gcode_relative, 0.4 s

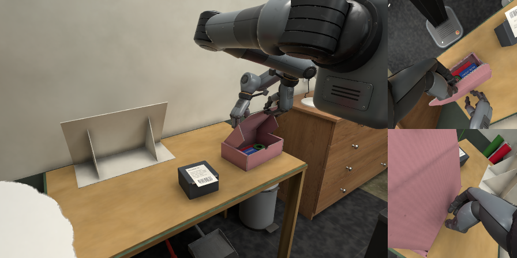R 601 -52 116, -3 -23 -97, -17 96 -22, 18, tips 17 28 124, 25 61 124, 6 65 124, -13 40 66. L 460 -57 251, 79 11 -61, 60 8 79, 0, tips 17 -40 123, 24 -54 124, 6 -53 124, -14 -43 56. Base. Camera -236 614 592, 82 -40 -41, -45 -89 -3

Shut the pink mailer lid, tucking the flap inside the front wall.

T1 G91 G1 X-0.6 Y0.5 Z-0.2 A0.0 B0.0 C0.0 S21.1
T1 M100 (index) 0.7 2.0 -0.3
T2 G91 G1 X-9.3 Y-0.7 Z-9.0 A2.1 B-15.5 C0.9 S0.4
